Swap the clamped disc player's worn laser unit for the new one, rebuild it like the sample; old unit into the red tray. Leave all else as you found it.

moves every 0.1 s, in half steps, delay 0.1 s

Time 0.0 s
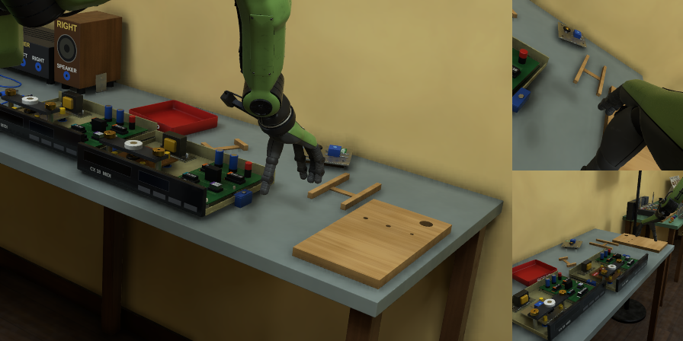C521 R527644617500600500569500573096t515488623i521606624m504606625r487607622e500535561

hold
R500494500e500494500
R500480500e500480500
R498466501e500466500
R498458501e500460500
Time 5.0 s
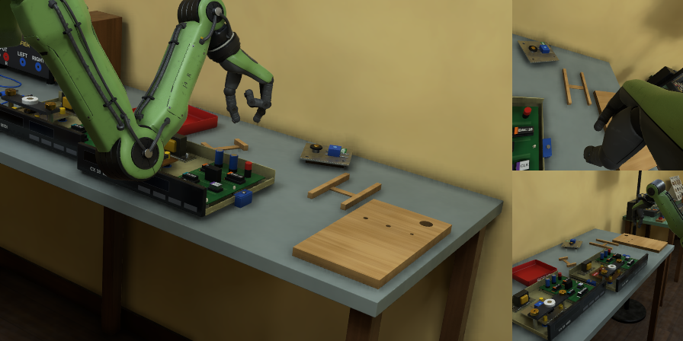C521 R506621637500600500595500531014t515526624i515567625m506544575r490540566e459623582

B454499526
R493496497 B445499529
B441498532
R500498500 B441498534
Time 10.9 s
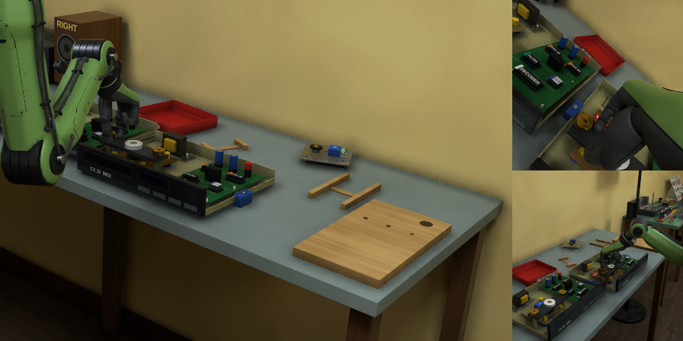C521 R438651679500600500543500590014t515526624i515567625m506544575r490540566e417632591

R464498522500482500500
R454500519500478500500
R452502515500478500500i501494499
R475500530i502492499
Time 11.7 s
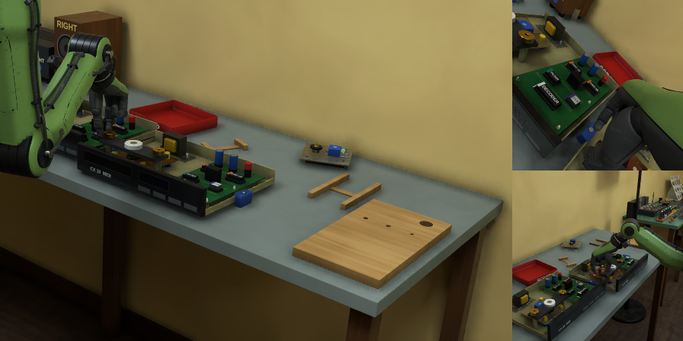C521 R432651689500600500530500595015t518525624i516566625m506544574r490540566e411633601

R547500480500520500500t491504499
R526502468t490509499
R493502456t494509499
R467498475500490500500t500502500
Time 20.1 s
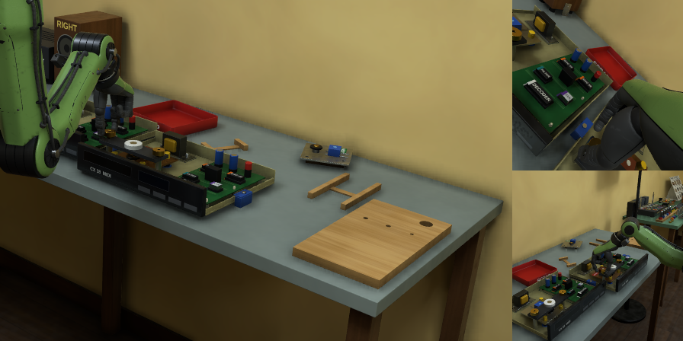C521 R435650687500600499536501593019t522521625i515566625m506544574r490540566e413633600

R525502470500512500500t491508499
R493502456500502500500t496507499
R467498475500490500500t500502500
R456496505500482500500t502500500
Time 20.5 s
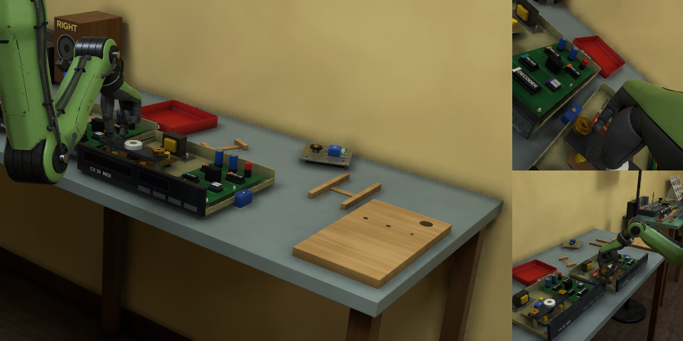C521 R437650680500600500540500592013t513528624i515568625m506544574r490540566e416633592

R453500517500478500500t502499500
R451502518500478500500i501492499
R475500530i501490499
R507498544500498500500
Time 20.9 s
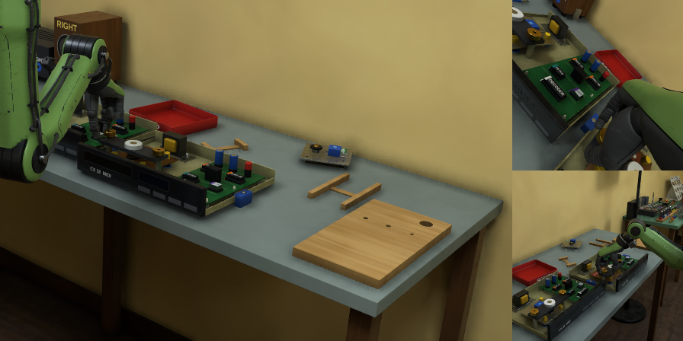C521 R429650685500600500528500596014t515527624i515568625m506544574r490540566e408633598

R532500526500510500500i500499500
R542502497500518500500i500501500
R547500483500520500500
R546500481500520500500t491503500
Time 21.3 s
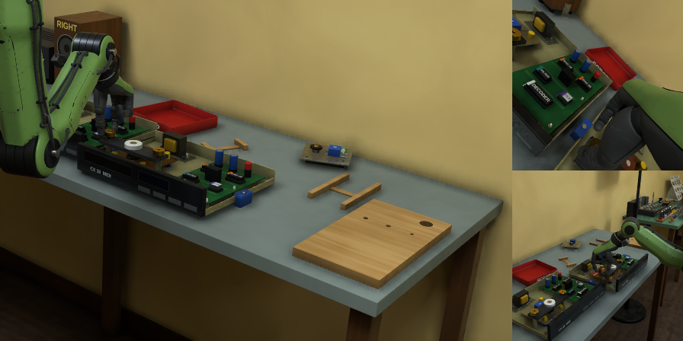C521 R435650687500600500536500593019t523521625i515567625m506544574r490540566e413633600

R525502470500512500500t491508499
R493502456500502500500t496507499
R468500474500490500500t500502500
R456498505502482499500t502500500
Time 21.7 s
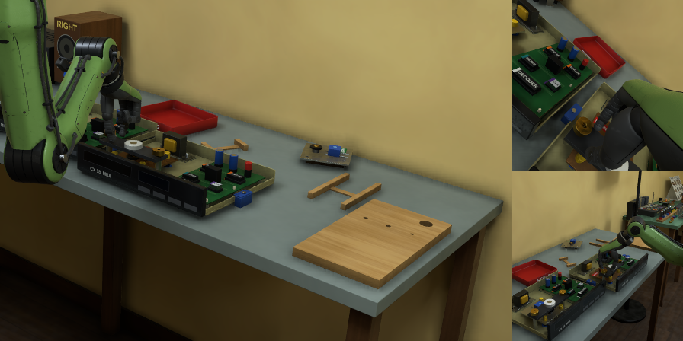C521 R437650680500600500540500592013t513527624i515568625m506544574r490540566e416633593

R453500517500478500500
R453502517498478501500i501492499
R476500532i501490499
R509498546500498500500i500496499
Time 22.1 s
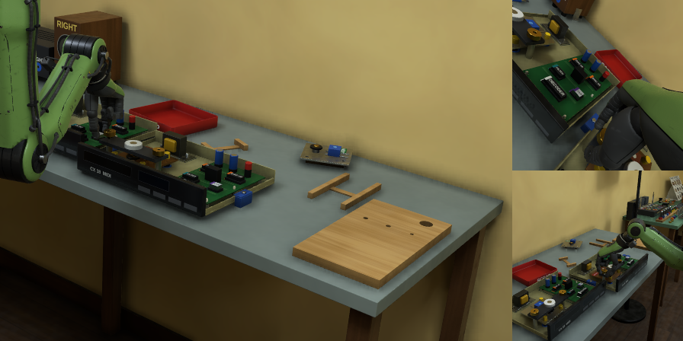C521 R429650685500600500528500596013t515527624i515567625m506544574r490540566e408633598

R532500526500510500500i500499500
R541500495500518500500i500501500
R546498481502520499500
R546500481502520499500t494505499
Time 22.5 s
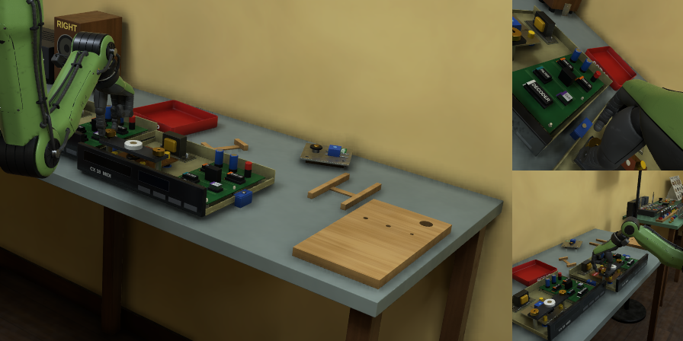C521 R435650687500600500536501593020t520520625i515567625m506544574r490540566e413633600

R523502471t495509499
R493502456t499504499
R468498474500492500500
R456498505500482500500t501499500
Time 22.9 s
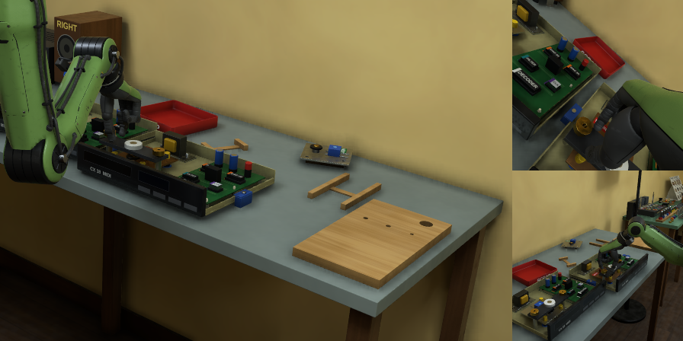C521 R437650680500600500540500592013t514528624i515568625m506544574r490540566e416633592

R454500519500478500500
R453502517498478501500
R475500530i501491499
R509498546500498500500
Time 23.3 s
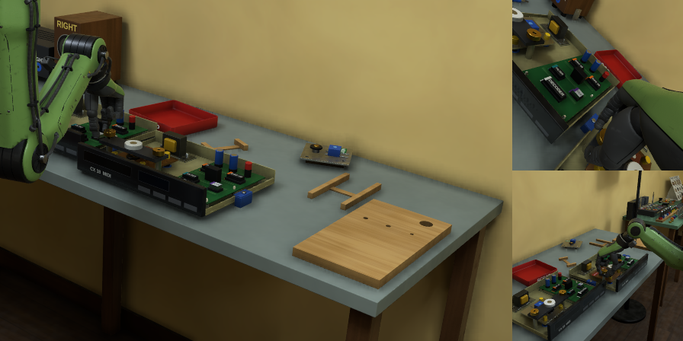C521 R429650684500600500528500596014t515527624i515568625m506544574r490540566e409633596

R532500526500510500500i499499500
R541502492500518500500i499501500
R541500468500520500500
R536500464502518499500t494505499i500501500
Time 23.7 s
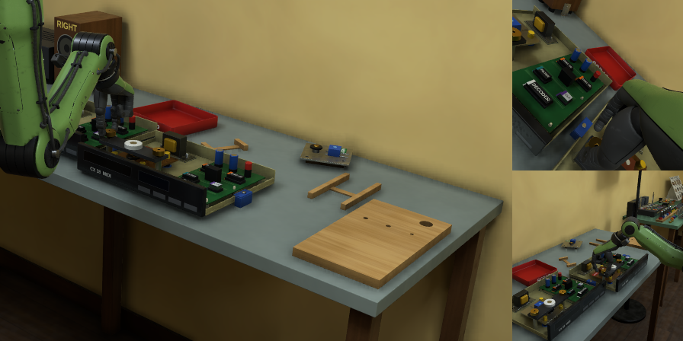C521 R436650686500600500538500593018t517522625i515567625m506544574r490540566e415633598

R507502485500504500500
R475502506500488500500t500501500
R473500510
R488500504500496500500
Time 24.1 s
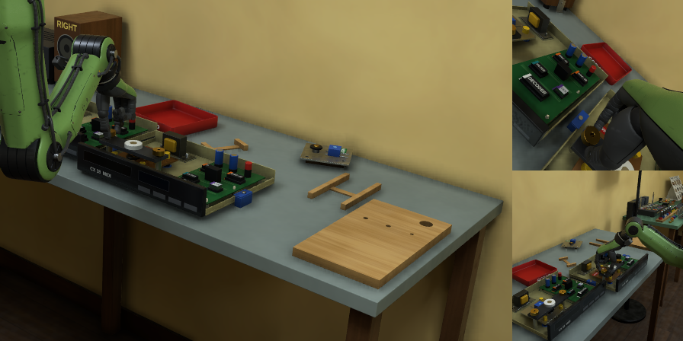C521 R435650685500600500536500593014t515526624i515567625m506544574r490540566e414633596

hold
R502500499
hold
Rt500504500i500496500
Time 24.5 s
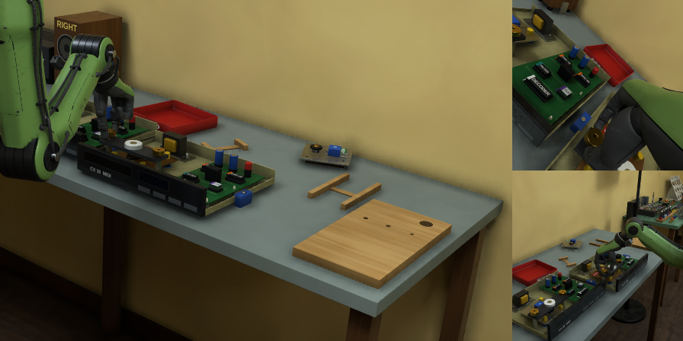C521 R435650685500600500536500593014t515526624i515567625m506544574r490540566e413633597

hold
Rt500505500i500495500
Rt501505499i501495499m500500499
Rt501511496i502488496m500500497r500500497
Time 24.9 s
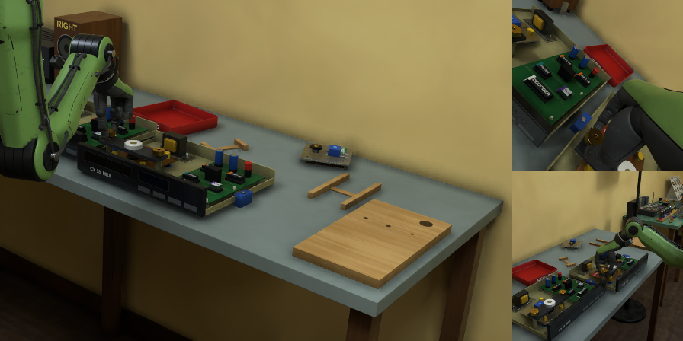C521 R435650685500600500536500593011t515528625i515566626m506544574r490540566e413633597

Rt502517494i503483494
Rm500500497r500500497
R500496500t501517495i502484495m500500497r500500497
R500490500m500500497r500500497
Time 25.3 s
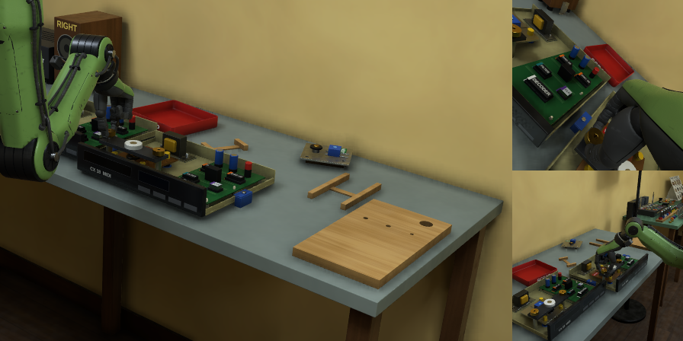C521 R434650685500600500536500593009t516530624i516564625m506544571r490540563e413633597

R500484500m500500497r500500497
R503482500
R518480507500506500500m500500497r500501497
R539480516500514500500
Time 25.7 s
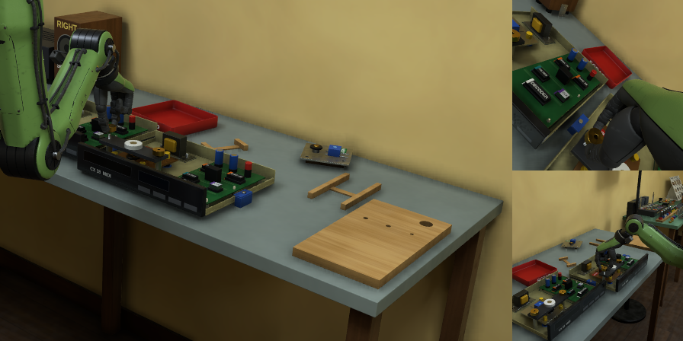C521 R436646685500600500537500593010t515530624i516564625m506544567r490540559e415632599

R564488527500522500500m500500497
R583494536500530500500m500500497r500501499
R594498538500532500500
R597498538500532500500
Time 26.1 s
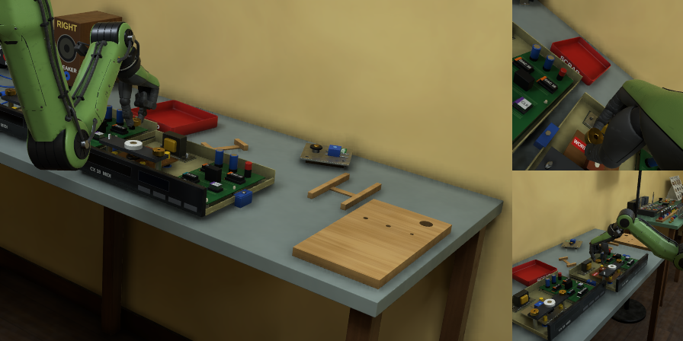C521 R450644691500600500553500585010t515530624i516564625m506544564r490542557e425630605

R597498538500530500500m500501499r499501499
R599498537502528499500
R599498537502526499500
R599498537502524499500
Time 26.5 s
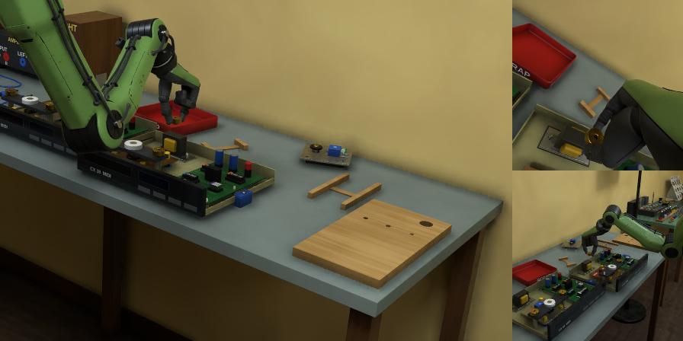C521 R474644701500600500572501569010t515530624i516564625m506545562r489543556e441622616

R597498538502520499500
R599498537499518498500
R599500537499516498500
R596504536502512499500
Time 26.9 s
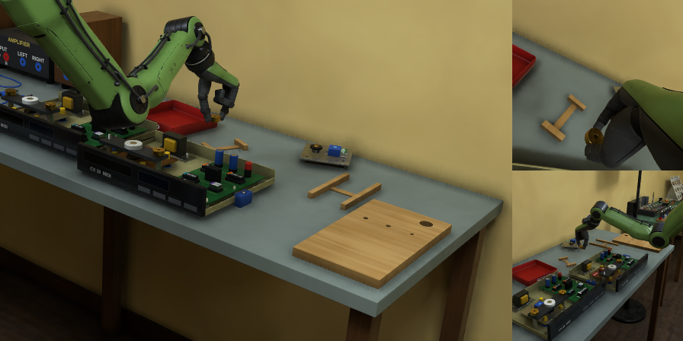C521 R495644710499600499582501558010t515530624i516564625m506545562r489543556e450612628

R589520534502506499500
R578538529
R549558516502496499500
R518568504502494499500
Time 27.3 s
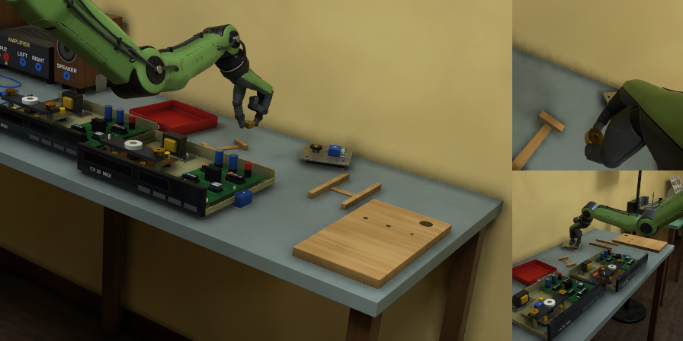C521 R511652716499600499583501556010t516530624i516564625m506545562r489543556e454602638

R502564499502494499500
R499548498502494499500
R499534498500494497500
R500526500500496500500
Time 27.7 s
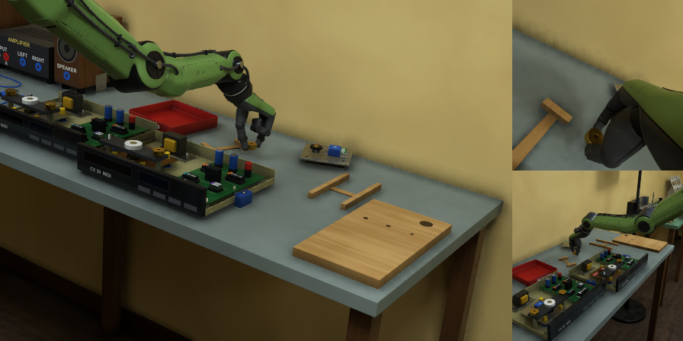C521 R512663716500600500581500559010t516530624i516564625m506545562r489543556e454602639

R500520500500498500500
R498514501
hold
hold
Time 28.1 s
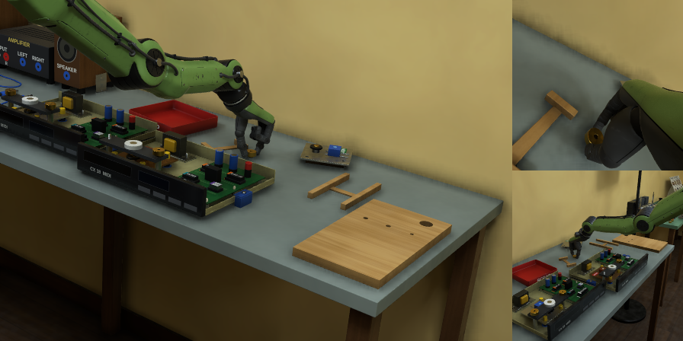C521 R512667716500600500580500560010t516530624i516564625m506545562r489543556e453601641

hold
hold
R500500500
hold
R500500500
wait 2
Rt500508498i501492498
Rt500499500i500499500
R500496500t500498500i500501500
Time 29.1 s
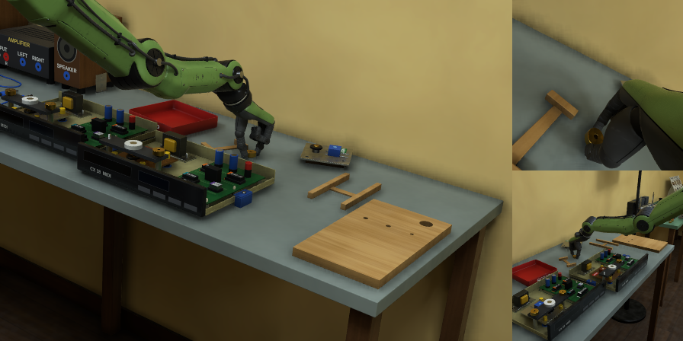C521 R512667716500600500580500560010t515529624i516565625m506545562r489543556e453601641

R500488500i500501500
R500478500499500498500
R500470500t500501500
R499462498498500497500m500499504r500499503
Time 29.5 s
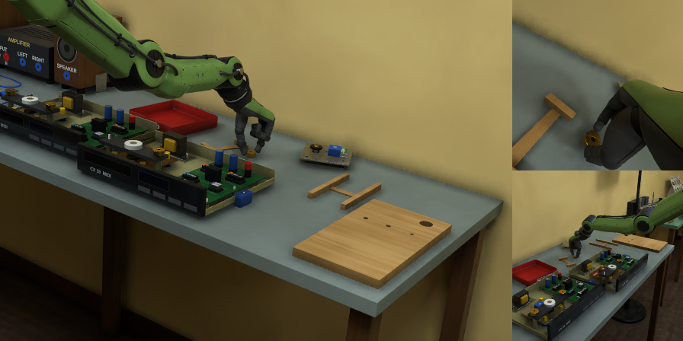C521 R512664716501600500580499560013t515527624i516566625m506545562r489543556e453602639

R499452498t500499500i500501500m500499506r500499505
R491440491498502497500r501499505
R479428478498504497500r501499506
R461438457497508500500m500498504r500499505
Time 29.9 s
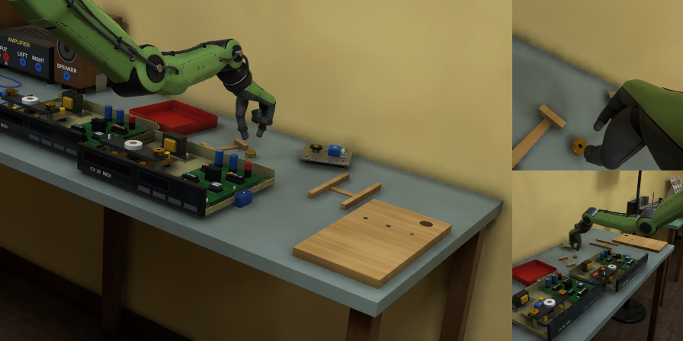C521 R511652715503600498581498559014t515527624i516567625m506544568r490541561e454606634

R444462434498512501500m500498504r500499504
R435484421500512500500
R431496419501510502500m500500502
R431502419500510503500m500501502
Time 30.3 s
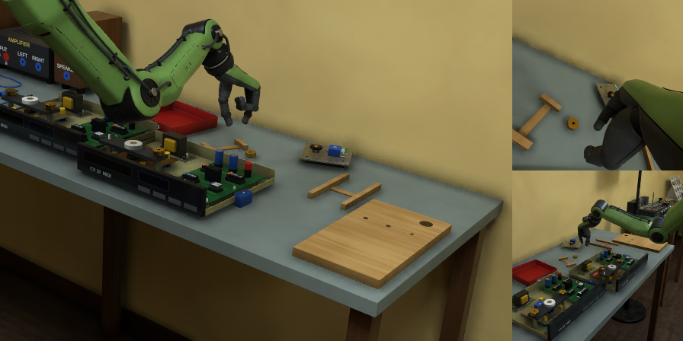C521 R499644700503600498585498553013t515527624i516567625m506542572r490540566e452616617

R431502419500510503500
R431502419500508503500
R431504419500504503500m500501501
R431504419500502503500m500501501
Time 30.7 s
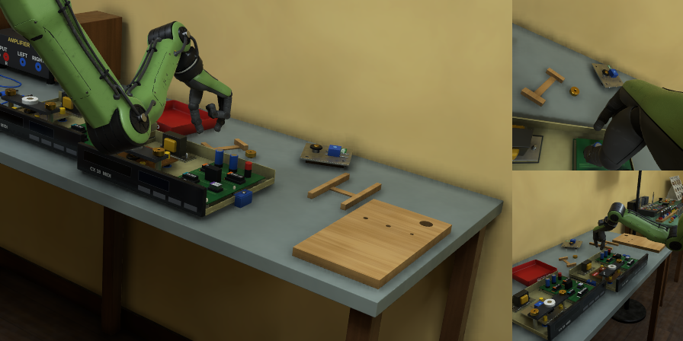C521 R484644682502600499588499547013t515527624i516567625m506543573r490540566e450621598

R429502420500500503500
R432502424500498503500
R438504429501494502500
R452510444501492502500
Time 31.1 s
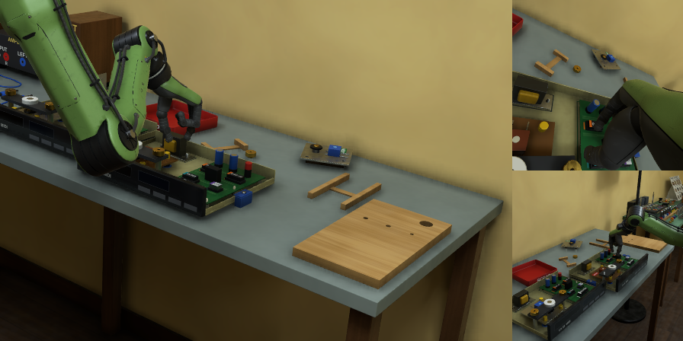C521 R469644664501600500588499548014t515527624i516567625m506543574r490540566e448621580

R471522467500490503500
R485530486498490501500
R493530498498492501500
R497524500500494500500
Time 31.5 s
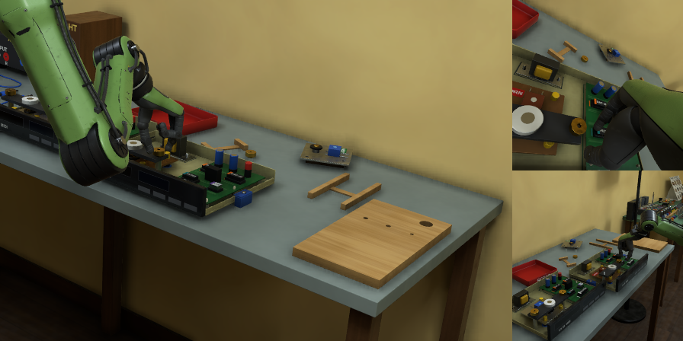C521 R464649658500600500584500555014t515527624i516567625m506543574r490540566e445621572

hold
R500502500500500500500
hold
hold
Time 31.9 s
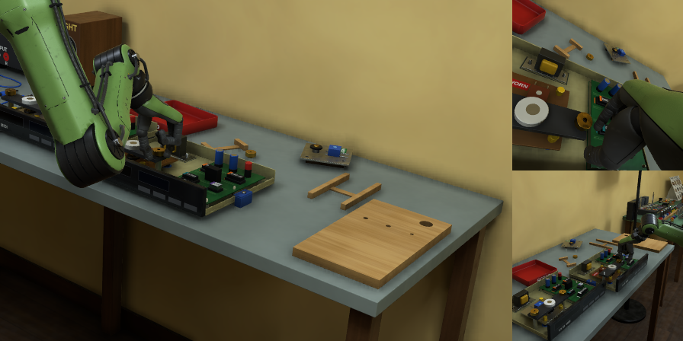C521 R464651658500600500583500556014t515527624i516567625m506543574r490540566e445621571

hold
R490500520500490500500
R478500538500480500500
R469500542500476500500
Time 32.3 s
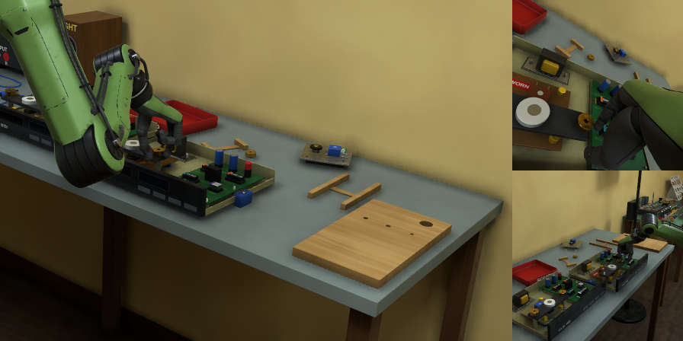C521 R463651659500600500581500558014t515527624i516567625m506543574r490540566e444622573

R466500542500478500500i501494499
R495500541500492500500i501491499
R530498535500508500500
R540500503500518500500i500499500
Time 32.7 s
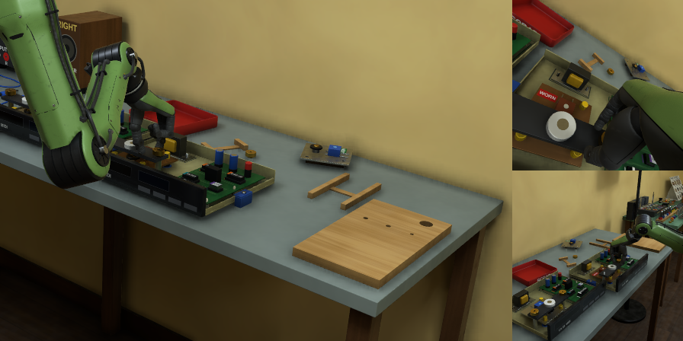C521 R460651669500600500574500567014t515526624i515567625m506543574r490540566e439626583

R532500472500522500500i500501500
R531498458502524499500
R531500458502524499500t492502500
R504502458500508500500t490509499
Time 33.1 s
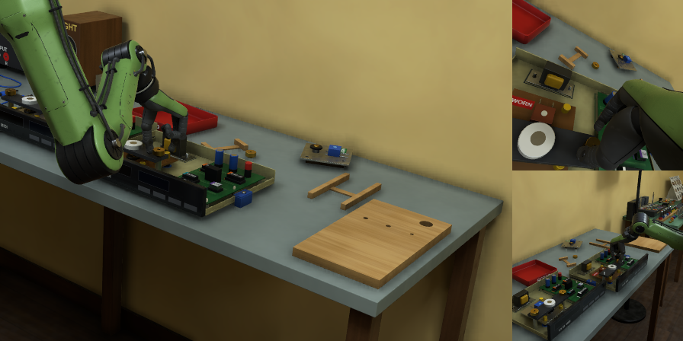C521 R466651666500600500583500556021t523519625i515567625m506543574r490540566e444623580

R471502467500490500500t494509499
R460500497500480500500t499503500
R466498528499476498500t502500500
R468500541499476498500
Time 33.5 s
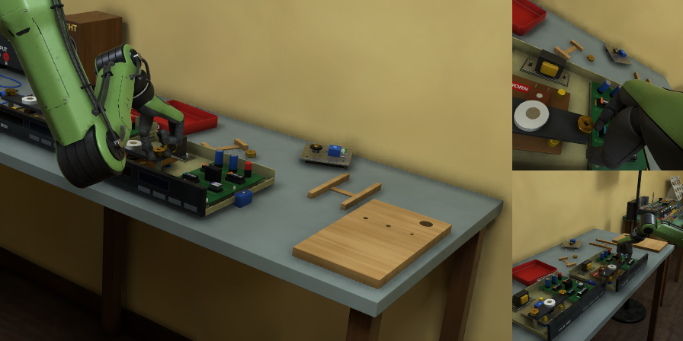C521 R462651660500600500580500560014t513528624i514571626m506543574r490540566e442623574

R469500542500478500500i501493499
R497500540500492500500i501490499
R529500533500510500500t500499500i500496499
R538500504500518500500i500499500
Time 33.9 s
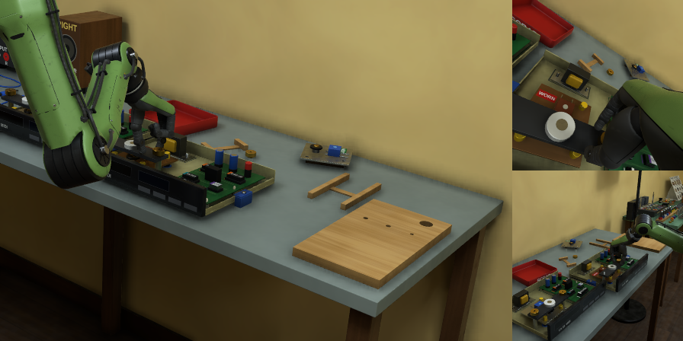C521 R460651669500600500574500567013t515527624i515567625m506543574r490540566e439626583

R533500474500522500500i500501500
R532500459500524500500
R530500456500524500500t492504499
R504502458500508500500t490510499
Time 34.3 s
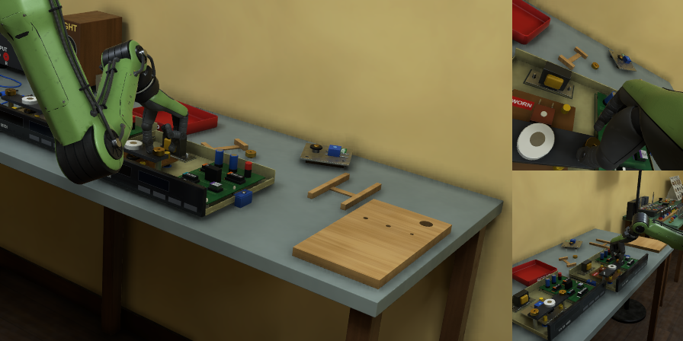C521 R466650666500600500583500556022t522518625i515567625m506543574r490540566e444623580

R471502467500490500500t495510499
R460500497500480500500t500502500
R466498528500476500500t502499500
R468500541500476500500
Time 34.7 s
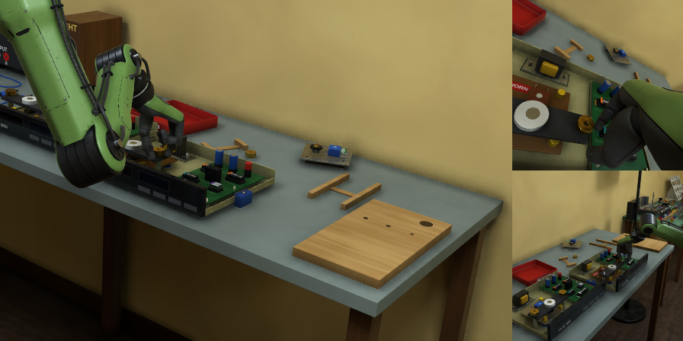C521 R463651660500600500581500558012t513528624i515567625m506543574r490540566e444622573

R468500541500478500500
R497500540500492500500i502491499
R529498533500508500500
R538500504500518500500i500499500
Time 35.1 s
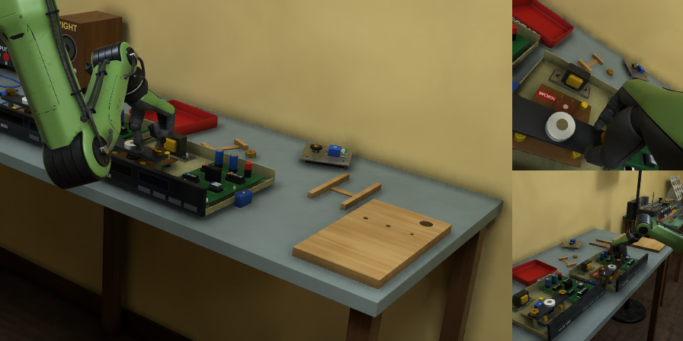C521 R460651669500600500574500567013t515527624i516567625m506543574r490540566e439626583

R533502474500522500500
R532500459500526500500i499501500
R530500456499524498500t492503500
R504502458499508498500t490509499
